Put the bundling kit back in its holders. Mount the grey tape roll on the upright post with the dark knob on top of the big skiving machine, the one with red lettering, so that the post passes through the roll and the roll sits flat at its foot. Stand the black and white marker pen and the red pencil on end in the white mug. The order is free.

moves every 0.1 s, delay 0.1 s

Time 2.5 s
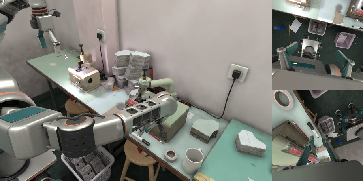C535 R514671401471591531419494442031e464598331 L397589461500600500574500433144e327549501

R514541508507483499500
R510530507505487499500
R507517504503492499500
hold
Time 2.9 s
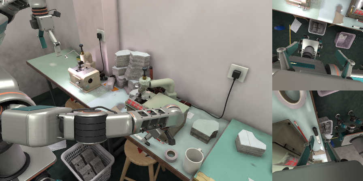C535 R519685404465588531432499427031e470602344 L397589461500600500574500433144e327549501

hold
hold
hold
R500508502
R499515504e502510501
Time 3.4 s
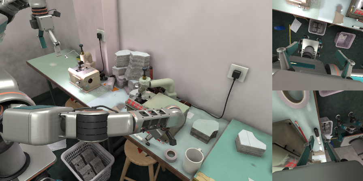C535 R519686404465588531433500426031e471602346 L396589461500600500574500433144e327549501

R499519504e502512501
R499517503e502510501
R499514502e501505502
R499511501
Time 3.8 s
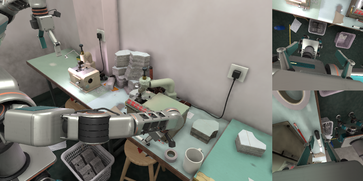C535 R519691405465588531433499426031e472606347 L397589461500600500574500433144e327550501

R499508501
R500505500
hold
R500500500501500500469
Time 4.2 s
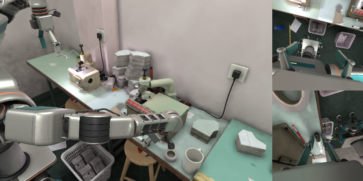C535 R519694406465588531433500426031e472607348 L397589461500600500574500433144e327550501

hold
R500500500500500500500
R500500500
hold
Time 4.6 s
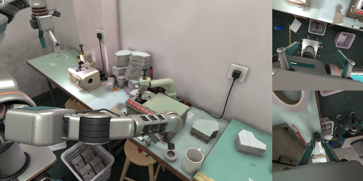C535 R519694406465588532433500426019e472607347 L397589461500600500574500433144e327550501

hold
R500489500498500498500
R501477499496500496500
R505458497493500492500
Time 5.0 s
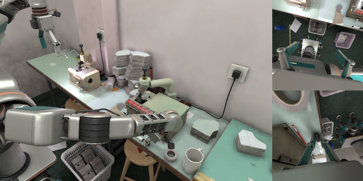C535 R519693406466589531433500426019e472606347 L397589461500600500574500433144e327550501

R509447493489500489500
R516444488486500486500
R522447484484500484500
R528453479483500484500e492468507
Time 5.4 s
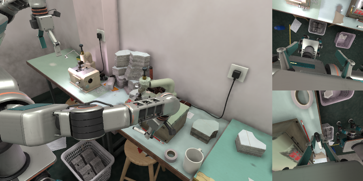C535 R522676403479596520433501426019e469596343 L396589461500600500574500433144e327550501

R532458476483500483500e493470510
R534462474483500483500e495475512
R536464474483500483500
R536465474482500482500
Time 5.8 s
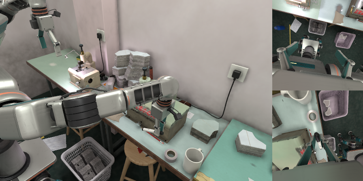C535 R533661395499600502433501426019e466586345 L396589461500600500574500433144e327550501

R536465474482500482500
R536465474482500482500
R536465473483500482500
R536466474483500483500
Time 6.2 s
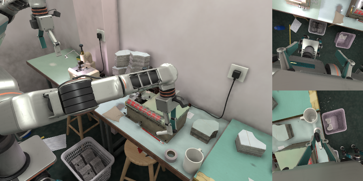C535 R546649387520596482433500426019e464578350 L396589461500600500574500433144e327550501

R536468473483500483500
R537474473483500482500
R538482472483500482500
R539496472484500483500e506508508
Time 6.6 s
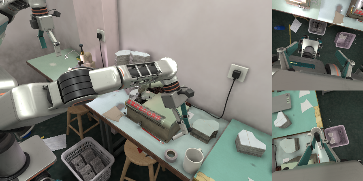C535 R558639378539585464433500426019e462573356 L396589461500600500574500433144e327550501

R537506474485499485500e509513508
R530514479489499488500
R522514485492499491500
R512510492
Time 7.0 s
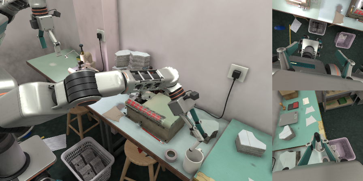C535 R570641369552570452433499426019e465576359 L397589461500600500574500433144e327550501

hold
hold
hold
hold
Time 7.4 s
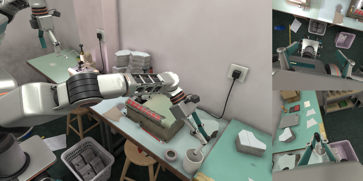C535 R572642368555568451433500426019e466578359 L396589461500600500574500433144e327550501

R500509500
R500518499
R500532499
R501541499
R500546500
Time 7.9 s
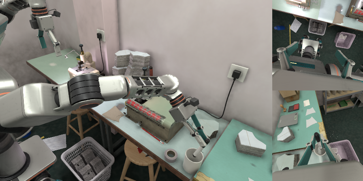C535 R573647368555568451433500426019e467580360 L396589461500600500574500433144e327550501

R500544500500500499500
R500536500
R500527500
R500519500
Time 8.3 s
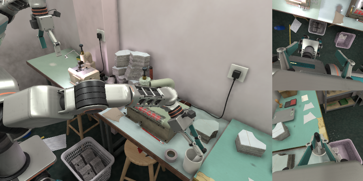C535 R573662368555567450433500426019e469586361 L397589461500600500574500433144e327550501

R500514500
hold
R500504500
hold
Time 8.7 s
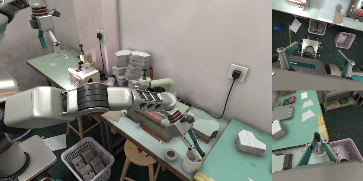C535 R573668368555567450433500426019e470589362 L396589461500600500574500433144e327550501

hold
hold
R500500500500500500515
hold
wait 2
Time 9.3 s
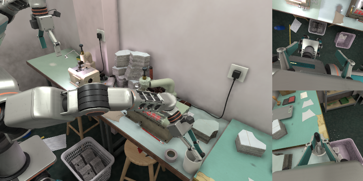C535 R573668368555567450433500426021e470589362 L397589461500600500574500433144e327550501

hold
hold
R494493505501500501500
R488487512503500503500
R478486523508500506500
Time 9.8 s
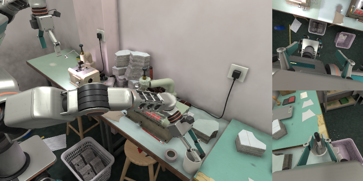C535 R572668368555567450433500426034e470589361 L397589461500600500574500433144e327550501

R471492532512499509500
R469504536516499511500
R470513536517499513482e497502482
R471518536518500514500
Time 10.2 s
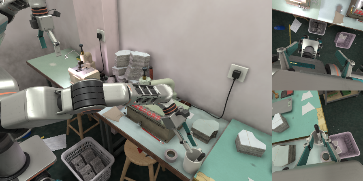C535 R564665377549577460433503425034e468583358 L396589461500600500574500433144e327550501

R471520536519499514500
R472520535519499514500
R472520535519499514500
R473520534519499514500
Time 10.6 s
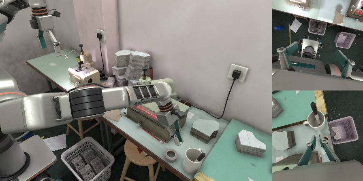C535 R553671389535591478433508426016e468586352 L396589461500600500574500433144e327549501

R473521534519499514500
R473521533519500513500
R474521532519500513500
R476521529519500513500
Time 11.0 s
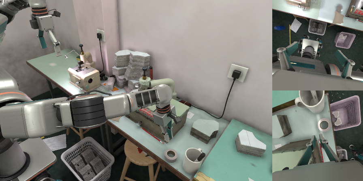C535 R544678401520598498432512428016e469591349 L396589461500600500574500433144e327549501

R480520525517499512500
R485516518514499509500
R490511512509499506500
R494506506506500503500
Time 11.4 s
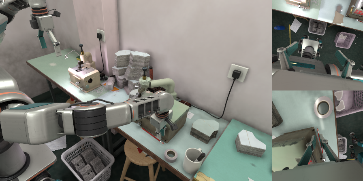C535 R536685410506598517430516430016e470597346 L397589461500600500574500433144e327549501

R497502503503500502500
hold
hold
hold
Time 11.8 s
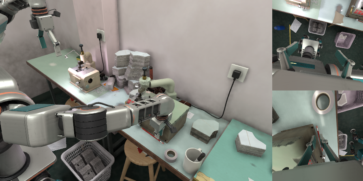C535 R535686411503597522430518431016e470599345 L396589461500600500574500433144e327549501

R500509500
R500517500e503509502
R499521500e502511500
R499518499
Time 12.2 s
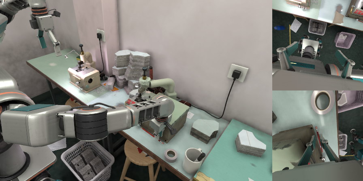C535 R534689411502598522430517431016e471600346 L396589461500600500574500433144e327549501

R498514499
R497511498
R498508499
hold
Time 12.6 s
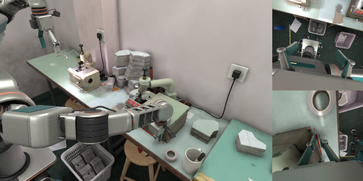C535 R534694411502597522430517431016e471603345 L396589461500600500574500433144e327549501

R500502500
R500502500500500500484
hold
hold
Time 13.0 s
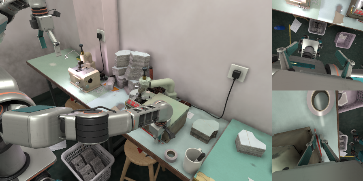C535 R534695411502597522430517431015e471603345 L396589461500600500574500433144e327550501

hold
hold
hold
hold
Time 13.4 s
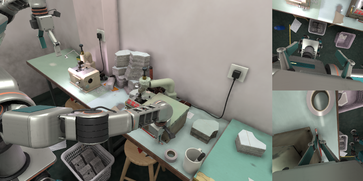C535 R534695411502597522430517431005e471603345 L396589461500600500574500433144e327550501

hold
R502493495499498497500
R504484488498495493500
R508470479497492488500
R510461474496489485500
R512457472495488483500
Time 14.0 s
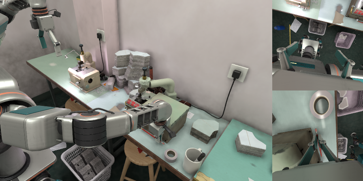C535 R535690407508597521434521427005e469601340 L397589461500600500574500433144e327550501

R514459474494487482500
R516461477494487482500e485507469
R517463480494487481500e486511472
R518465482494487481500e488514476
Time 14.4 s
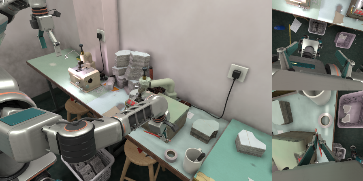C535 R540676399526595519452529418005e464601328 L396589461500600500574500433144e327550501

R519466484494487481500e489517478
R520467487494487481500e490520481
R521469488495487481500e491525484
R521470489495487481500
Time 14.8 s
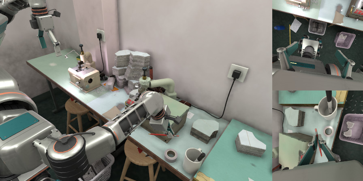C535 R546664393544588519473533410005e460607319 L396589461500600500574500433144e327550501

R520470489495487481500
R520470490495487481500
R520469490495487480500
R521469489495487480500
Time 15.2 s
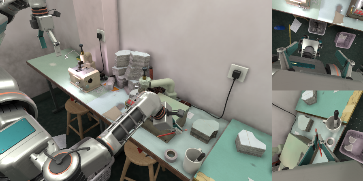C535 R553653389559578522495531405005e457616314 L396589461500600500574500433144e327550501

R521470489494487480500
R521472488494487481500
R522474488495487481500
R523478485495486480500
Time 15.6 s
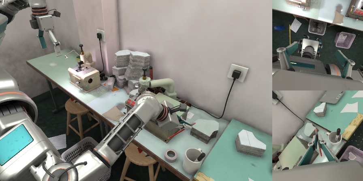C535 R560643386571564529517524404005e455627312 L396589461500600500574500433144e327550501

R524483483495486480500
R526491481495487481500
R526498480496489483500
R522504482497491487500
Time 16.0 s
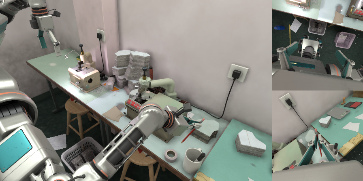C535 R569637381579549538537513408005e453636311 L396589461500600500574500433144e327550501

R517506485498494490500
R510504491
R504503495500499497500
R501501499
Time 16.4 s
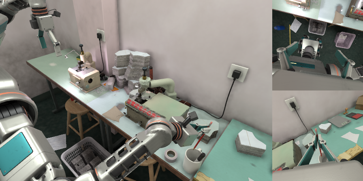C535 R575638375581539544546505411005e451641312 L397589461500600500574500433144e327550501

hold
hold
R500508500
R500518500
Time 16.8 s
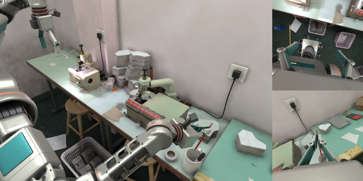C535 R576638375581538544546505411005e451642312 L397589461500600500574500433144e327549501

R500532500
R500541501
R500545501
R500544500
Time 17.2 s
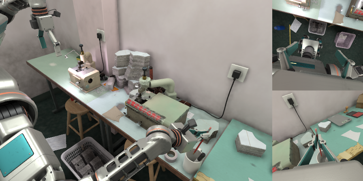C535 R576647375581539544546505411005e450646312 L397589461500600500574500433144e327550501

R500536500e494521505
R500528500e495517505
R500520500
R500513500
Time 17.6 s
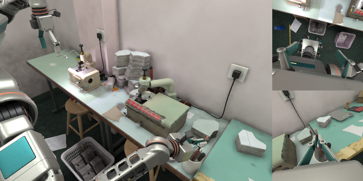C535 R576660375581539544546505411005e447654314 L397589461500600500574500433144e327550501

R500508500
hold
hold
hold
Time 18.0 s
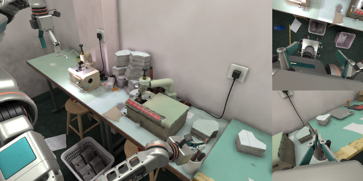C535 R576664375581538544546505411005e447656314 L397589461500600500574500433144e327549501

R499500500500500500516
hold
hold
hold
hold
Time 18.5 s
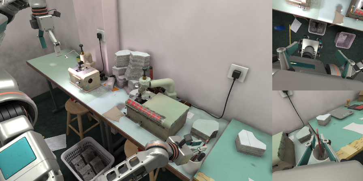C535 R575664375581539544546505411022e446656314 L397589461500600500574500433144e327549501

hold
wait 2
R493495496499500501500
R483489493498499502500
R471479493496498506500
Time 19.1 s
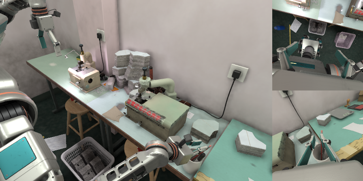C535 R575664375581539544546505411022e446656314 L397589461500600500574500433144e327549501

R462474495493497510540
R460472501491497514540
R461477507489496517540
R463486512488496519540
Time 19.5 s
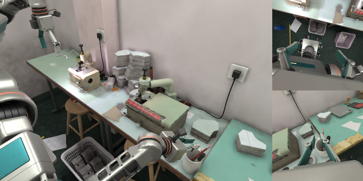C535 R564656373576549543548503412022e443650307 L396589461500600500574500433144e327549501

R465498515487496519540
R469517516488496518540
R474536517489496516540
R482552516492497513540
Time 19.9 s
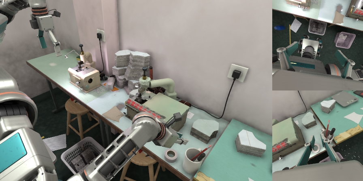C535 R552654377562569538551500414035e447638306 L396589461500600500574500433144e327549501

R489558514494498509528
R493558512497499506500
R496553510498499504500
R497542508499499503500
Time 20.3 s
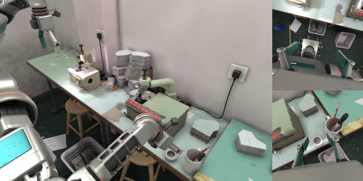C535 R547672382552579533554500416086e449635307 L397589461500600500574500433144e327549501

R498529506499499502500
R499515504
hold
R500501500
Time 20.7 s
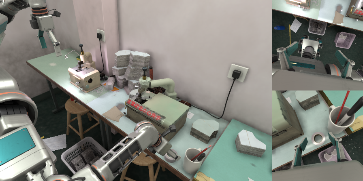C535 R546684384550581532554500416088e450634308 L397589461500600500574500433144e327549501

hold
hold
R501508501
R502515501
R502519501
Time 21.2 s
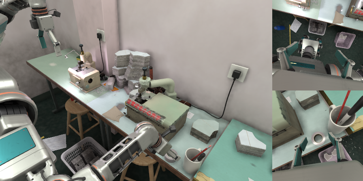C535 R546685384550581532554500416088e450634308 L396589461500600500574500433144e327549501

R502517501
R502515501
R502513501
hold
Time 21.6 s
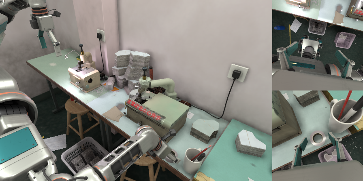C535 R547691385549581532554500416088e450634309 L396589461500600500574500433144e327549501

hold
hold
R499500500500500500460
R500501500500500500460
